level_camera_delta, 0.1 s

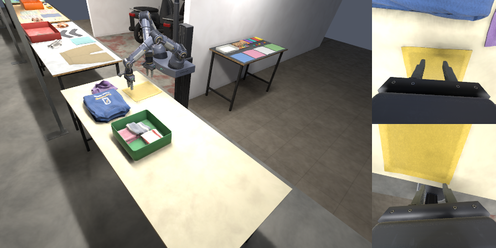R -282 938 1818, 0 100 0, -86 0 51, 44. L -423 952 1593, -1 100 1, -65 -1 76, 45. Base. Camera 1045, 5 64 76, 100 -8 0

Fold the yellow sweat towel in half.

R516514481500516501500 L495515504500499500500 B500500500
